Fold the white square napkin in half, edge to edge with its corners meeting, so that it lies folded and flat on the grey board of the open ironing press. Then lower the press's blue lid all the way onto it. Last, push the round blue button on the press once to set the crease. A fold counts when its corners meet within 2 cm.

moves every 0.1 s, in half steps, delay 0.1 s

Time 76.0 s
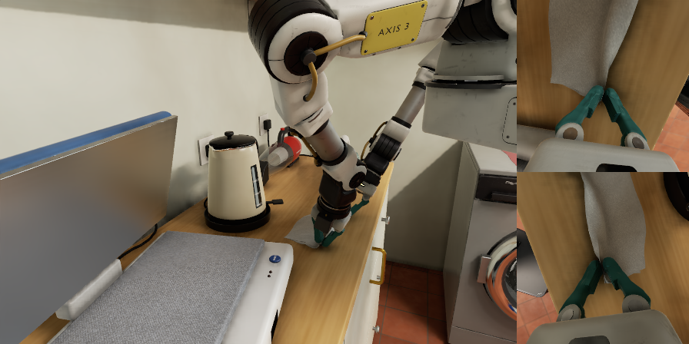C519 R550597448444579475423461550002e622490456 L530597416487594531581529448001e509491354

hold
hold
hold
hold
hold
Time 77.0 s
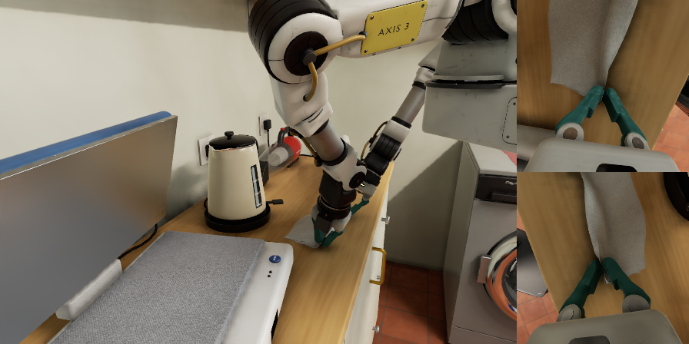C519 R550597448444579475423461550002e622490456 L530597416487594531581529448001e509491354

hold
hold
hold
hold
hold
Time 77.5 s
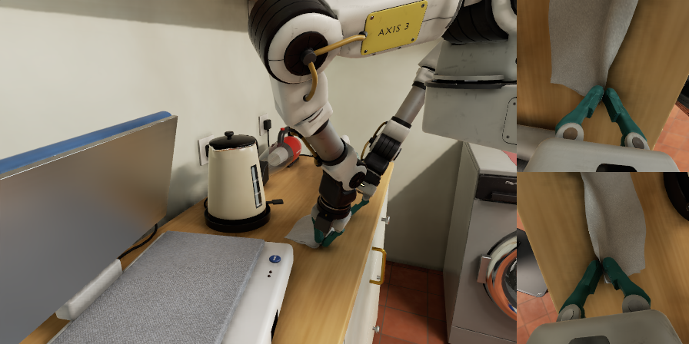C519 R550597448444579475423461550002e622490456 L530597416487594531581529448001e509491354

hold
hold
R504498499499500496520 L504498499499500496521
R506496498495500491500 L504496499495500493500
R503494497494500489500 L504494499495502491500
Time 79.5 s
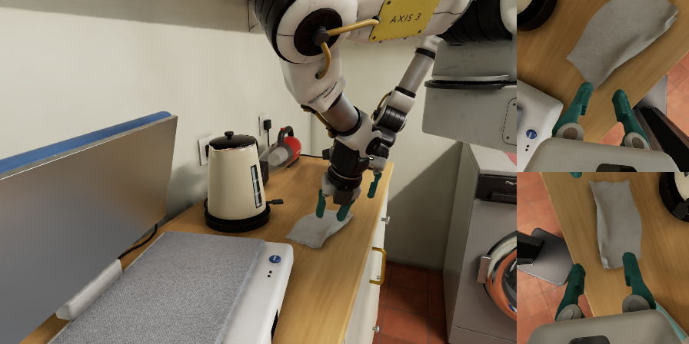C519 R557580447454583469419474552055e620470454 L533581416481593531598519501030e510485347

R498482518 L483492523512440492500e490494538
R499486515500500500506 L484496521512440492500e486486550
R499486515 L484498521509440490500e487474564
R499486515500500500504 L484498521509440490500e491472569
R499488515 L486498520510444492500e494474560
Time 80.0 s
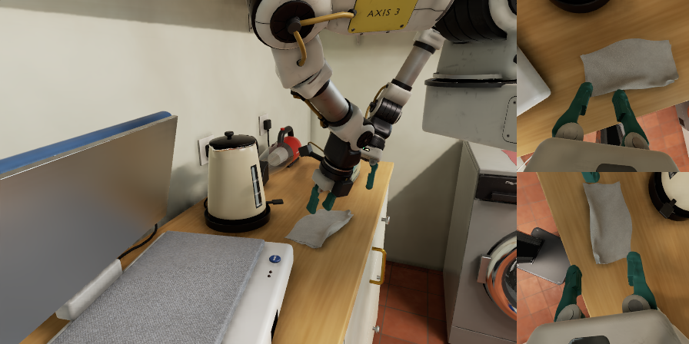C519 R556576452454583469419474552069e619466453 L528580422474593527583508554030e507481359

R500490513 L487496517508452493500e498478547
R501490508 L491496512507466495500e499488528
R501494504 L496498506505476496500e501488525
hold
L502498499500496500500
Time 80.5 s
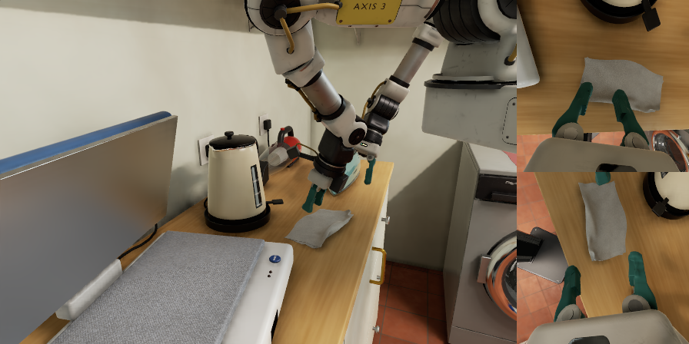C519 R555574455454583469419475552070e619465452 L525579426470593523561500579030e507476370

hold
hold
R517488500 L502504499
R537478502 L502512499e499498515
R561464504 L504520499499500498500e502498529
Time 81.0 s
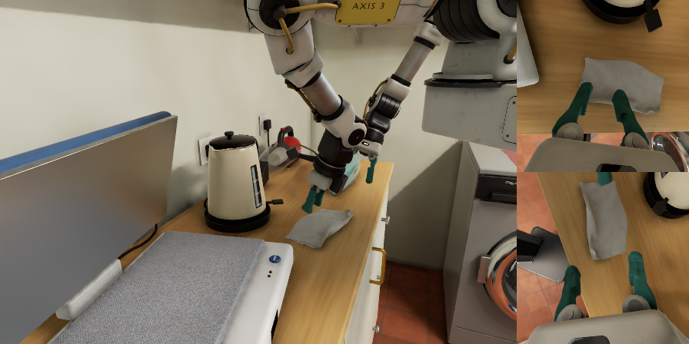C519 R557572455454583469419474553070e620464452 L525580426470593522560500580030e506476371

R577456507 L504524499e503498537
R587452507 L502528499499502498500e503500537
R587450505 L501530497497502499500e505508537
R589450505 L501532497e504508535
R587452505 L501530497499500498500
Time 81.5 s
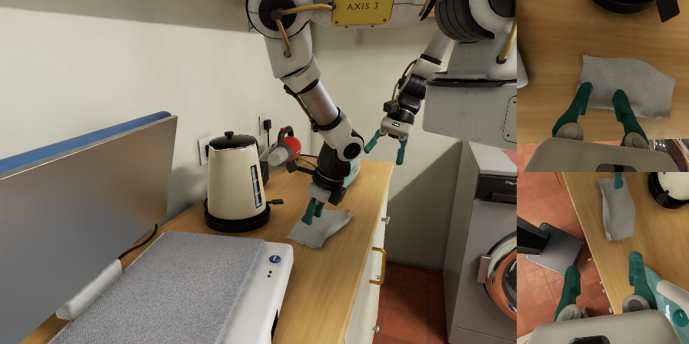C519 R578561457453583470419474553070e634450455 L525588426471593521560500580030e507477380

R573458504 L501534497499500498500
R558468503 L502536499
R539480503 L504532499
R522488503 L501524497
R511494500 L501512497
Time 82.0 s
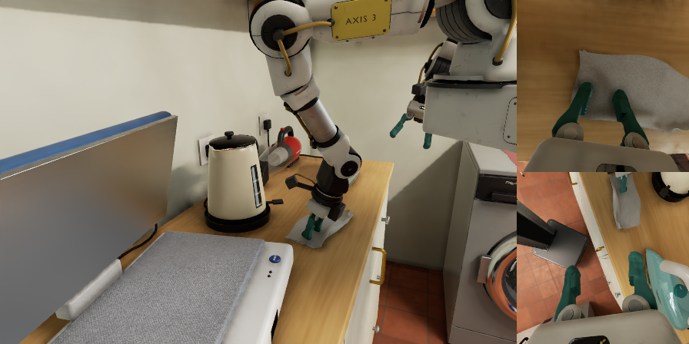C519 R593552458454583469419474553070e645440451 L525598426472594521560500580030e508484384

R506496498 L501504497
hold
L502504499
hold
hold
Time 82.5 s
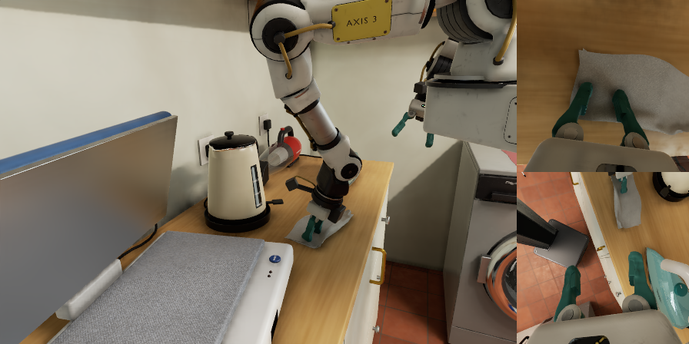C519 R594552458454583469419474552070e645439450 L525598426472594521560500580030e508485384

hold
hold
hold
hold
L503504501499500498490
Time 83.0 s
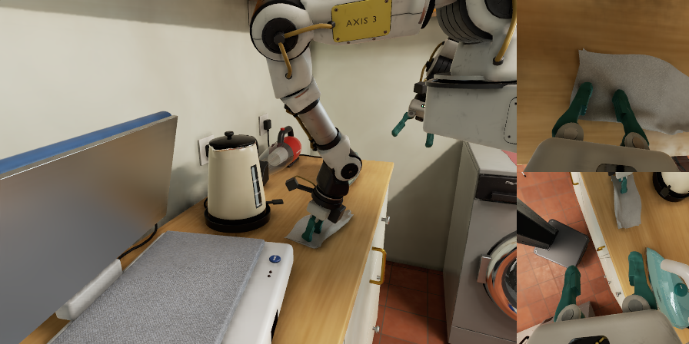C519 R594552458454583469419474552070e645439450 L525598426472594521560500580030e508485384

L503506501499500498490
L504506505500500500490
L506506506
L507506508500500500490
L506506506500500500490
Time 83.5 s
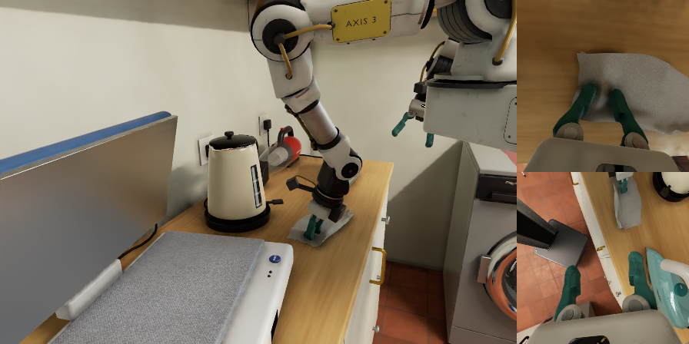C519 R594552458454583469419474552070e645439450 L526598427472594521560500580019e508485385

L506506506500500500491
L506506504500500500495e503502514
L506506504e506498523
L506504504e505496520
L506498506e502494512
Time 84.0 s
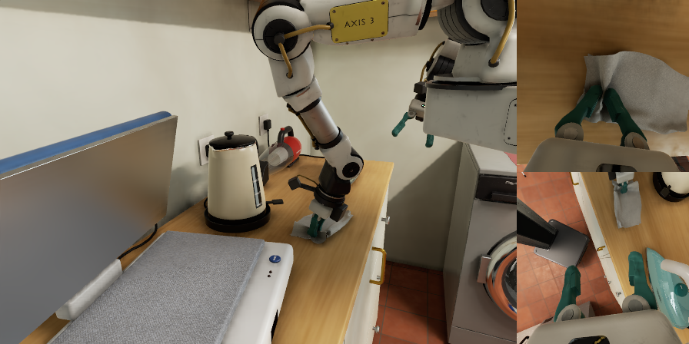C519 R594552458454583469419474552070e645439450 L527599428472594521561500580004e509485388

L506486504
L506468504499500498500
L508452506499500496500
L510444509497500497500
L510442509496500495500
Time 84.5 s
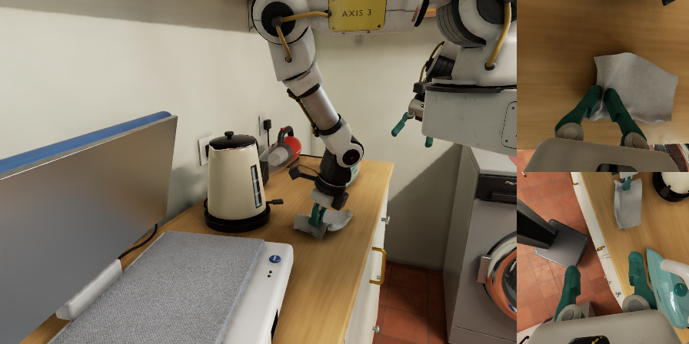C519 R593552458454583469419475552070e646439449 L528591430474595520561500579003e510478390

L509450507e507452502
R502500499 L506464504497500497500e504464499
L503480503
hold
hold
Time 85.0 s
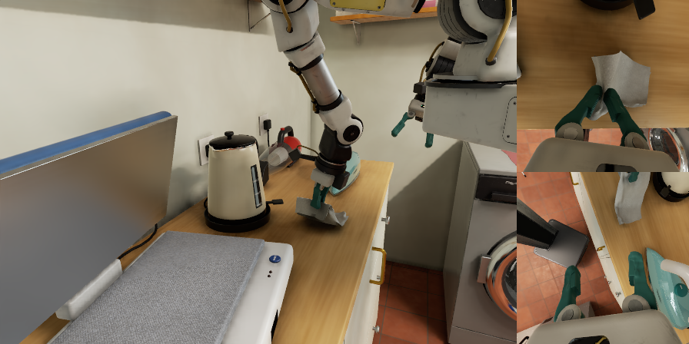C519 R594552458454583469419474552070e645439451 L529582432477596518561500580003e511467391

hold
L495482493500498500500
L489462487500496500500
L480442480499494498500
L474428475499494498500
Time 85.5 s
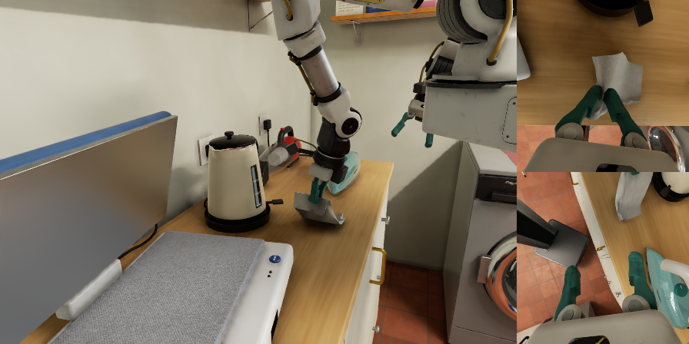C519 R593552458454583469419474552070e645439450 L527577430477596517559500581003e512463389

L471420472499492498500
L469418473497492497500e547406464
L469420473497492497500e559410468
L468420471499492498500
L461424467500490500500
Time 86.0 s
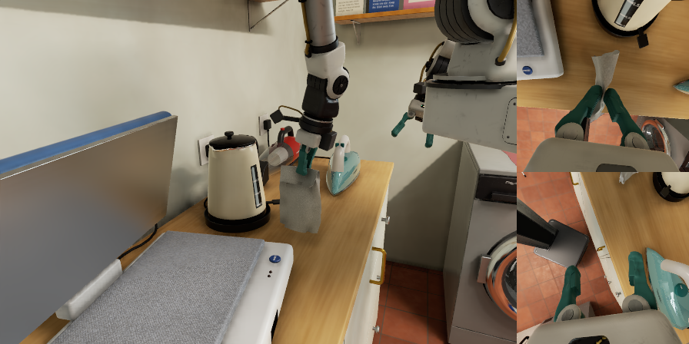C519 R593552458454583469419475552070e645439450 L519556423478596514553500585003e523439380

L452430462500490500500
L441446453501488504500
L432460446503486509500
L423476440504484511500e511492471
L421488439505484513500e494502472
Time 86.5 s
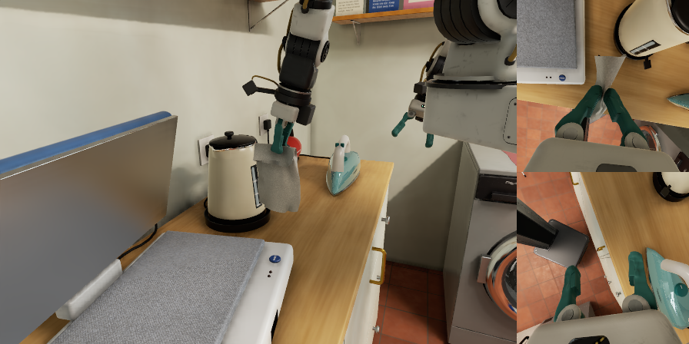C519 R594552458454583469419474552070e645439450 L504541412472595513544500590003e539424373

L418496438505484515500e486508473
L418496438505484515500e482514466
L423498438505484515500
L427500439505484515500
L443512442504488511500
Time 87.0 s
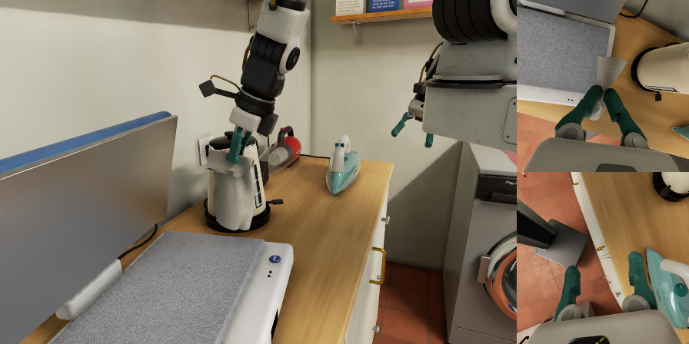C519 R593552458454583469419474552070e645439450 L482541396459590513530500595003e535426364

L462522446501494508500
L476530451
L486534454
L491536452
L493536450
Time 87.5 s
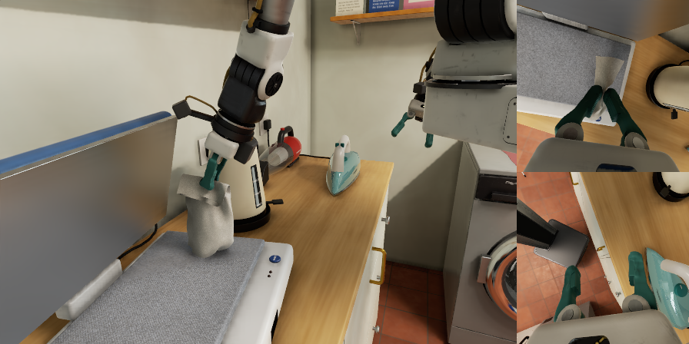C519 R593552458454583469419474552070e645439450 L474549382455588512526500596003e529435351

L490534448
L490534448
L488534449
L489534451
L491534450
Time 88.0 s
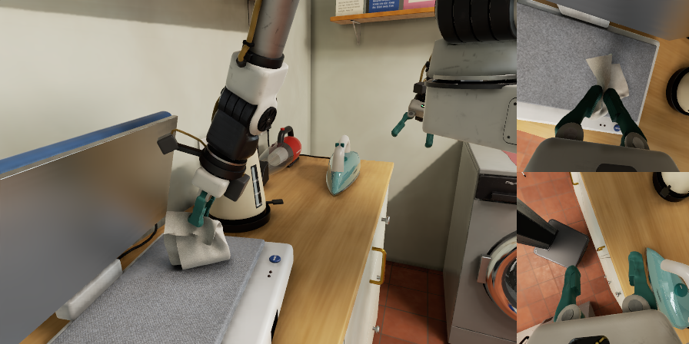C519 R593552458454583469419474552070e645439450 L470558370455588512526500597003e526444340

L490534448
L490534448
L491534450
L491532450
L493530456e508538468
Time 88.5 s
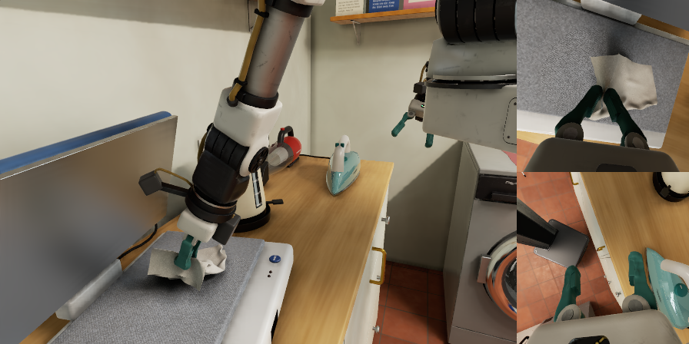C519 R593552458454583469419474552070e645439451 L467569355455588512526500596003e525454332

L494528466
L496528478
L501526496
L505524509
L507520514
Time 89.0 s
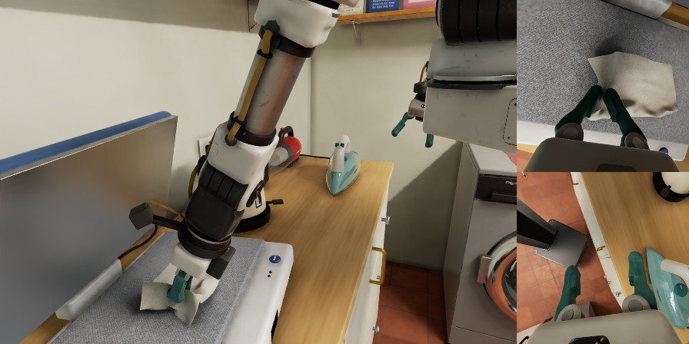C519 R594552458454583469419474552070e646439450 L465577350455588512526500596003e526463326

L507518513
L505510507
hold
hold
hold
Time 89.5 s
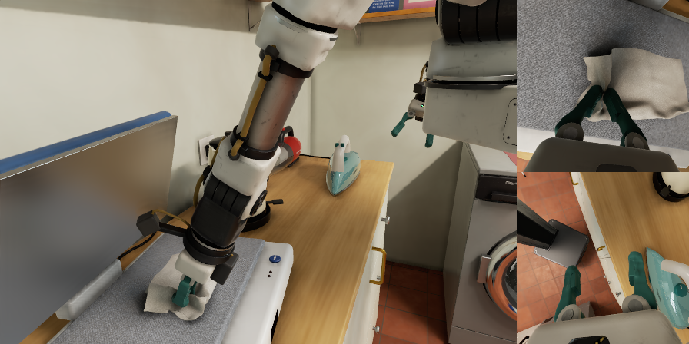C519 R593552458454583469419474552070e645439450 L466580352454588512526501597003e525467325

hold
hold
hold
hold
hold
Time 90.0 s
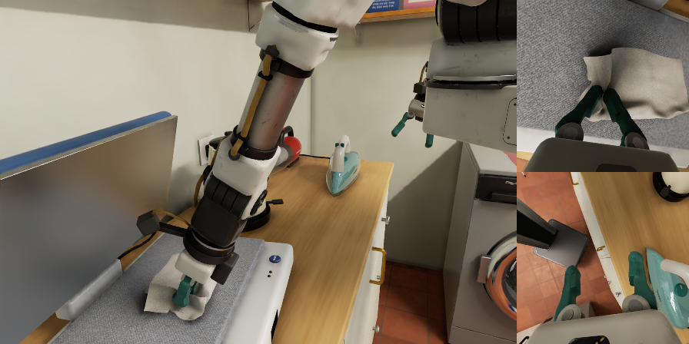C519 R593552458454583469419474552070e645439450 L466580352455588512526501597003e525467325

hold
hold
hold
L502504499
L502508499
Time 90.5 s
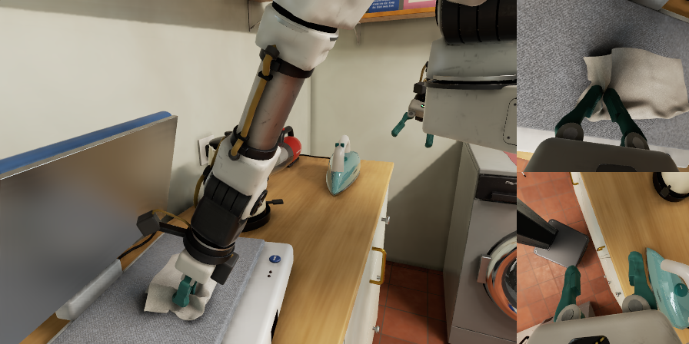C519 R593552458454583469419474552070e645439450 L466580352455588512526501597003e525467325

L502508499
L502506499500500500506
L501506497
L501504496502500499515
L500504494
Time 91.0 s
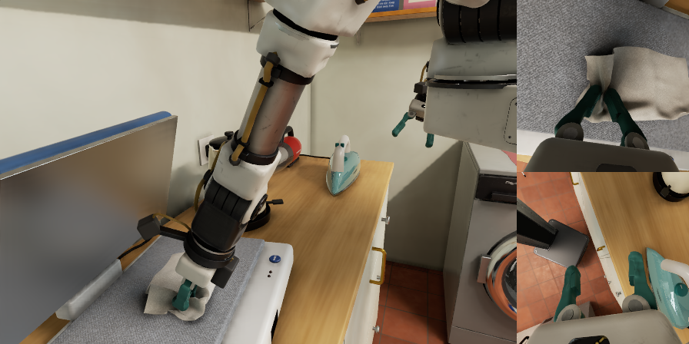C519 R594552458454583469419474552070e645439450 L466582352454588512526501596005e525469325

L499506492500498500510
L499504490
L499504490500500500510
L498504488
L499504490500500500510
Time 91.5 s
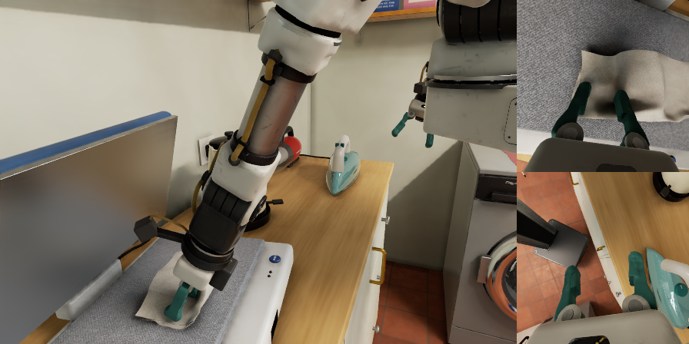C519 R594552458454583469419474552070e645439450 L465581350454588512526500597034e525469325

L499504490
L499504490500500500509
L499504490
L499502490
L499502490
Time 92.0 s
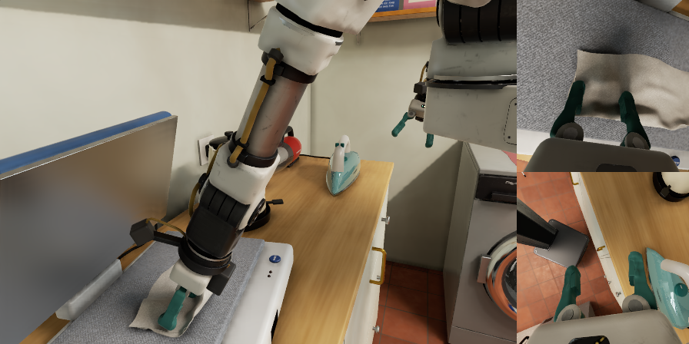C519 R594552458454583469419474552070e645439450 L465581348454588512526500597050e526469324

L499500492
L501490496
L502478499
L501464504
L503456508
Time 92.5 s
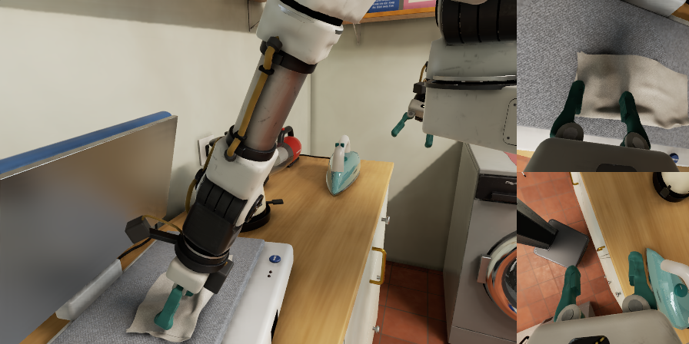C519 R593552458454583469419474552070e645439450 L464578346454588512526500597051e526467324

L502450518
L502448529
L501448534
L502448535
L502456529
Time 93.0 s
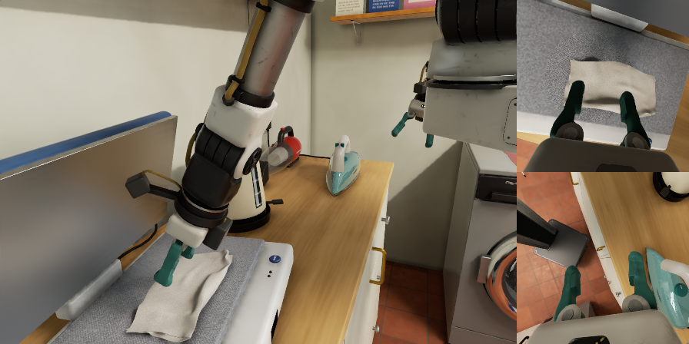C519 R594552458454583469419474552070e646439450 L464567352454588512526500597051e527454330

L503468520
L501482510
hold
hold
hold
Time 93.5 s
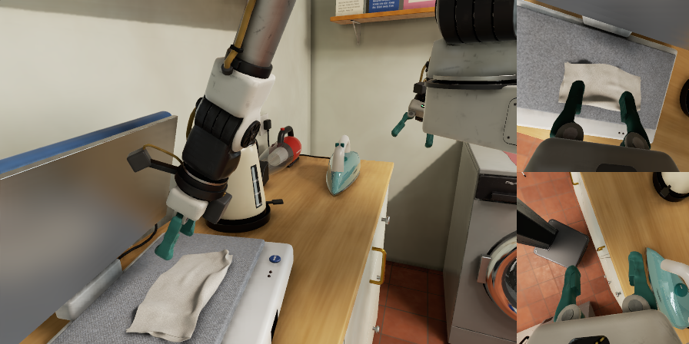C519 R593552458454583469419474552070e645439450 L464560357454588512526500597051e527447335

L504490501504492499500
L506478500508482497500
L507464502511468496500
L507454502516456497500
L506444504520448495500
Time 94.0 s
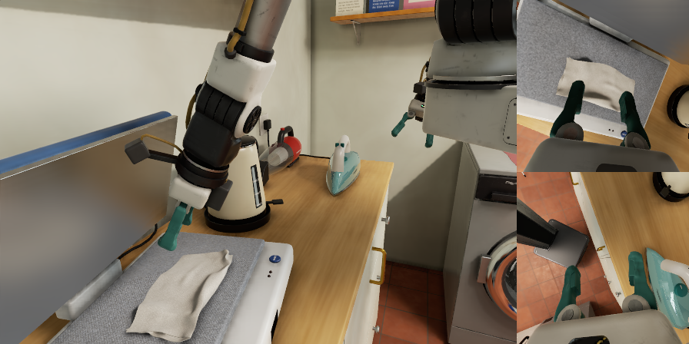C519 R593552458454583469419474552070e646439450 L465556357454588511513495599051e528444338

L508442504523444494500
L510442503523442492500
L508440504523442492500
L503432508524440496500
L505432509522440496500
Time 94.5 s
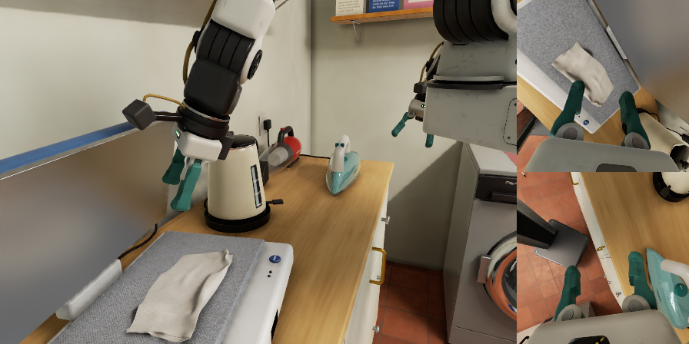C519 R593552458454583469419474552070e645439450 L466539358456589505458474587051e533429359

L502434506521442494500
L493434509523442492500
L470432517521446493500
L450430526519452493500
L437438531515460495500
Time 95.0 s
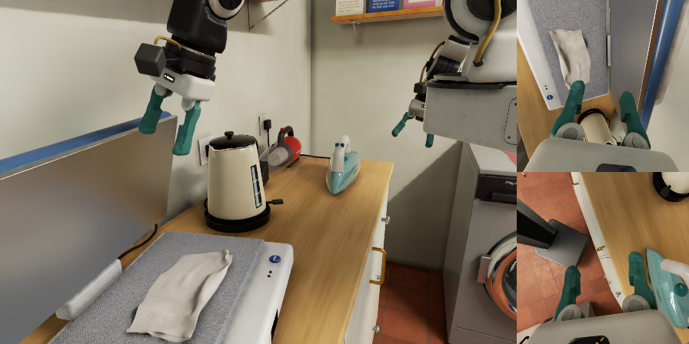C519 R594552458454583469419474552070e645439450 L464523361458591502422463551051e541424381

L430446531511466496494
L426462531508476497500e465534532
L423476528504486499487
L423494523502492499500
L428504519501498502483
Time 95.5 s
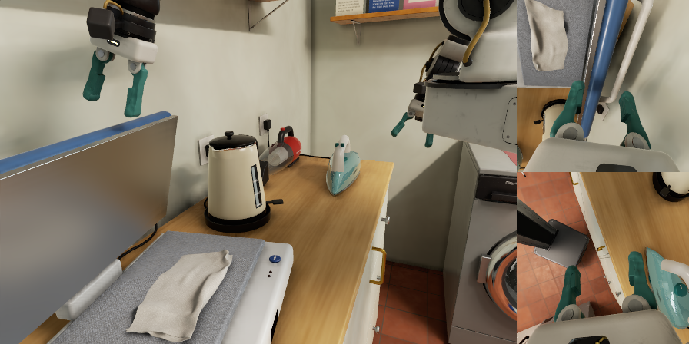C519 R593552458454583469419474552070e645439450 L442511370462592500410463524046e534432391

L443508514501500502500
L461506510
L480502505
hold
hold
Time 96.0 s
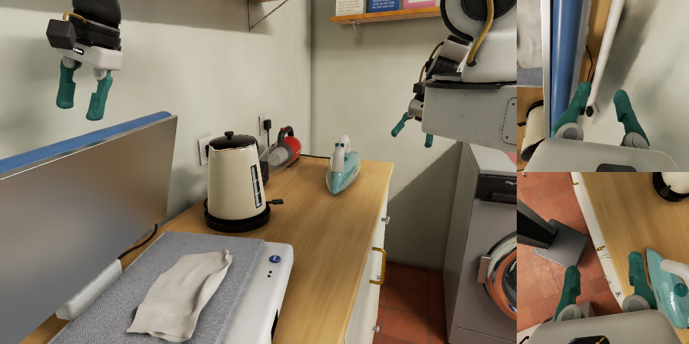C519 R593552458454583469419474552070e646439450 L431513374462593500410463523034e524442392

hold
hold
hold
L503498497
hold
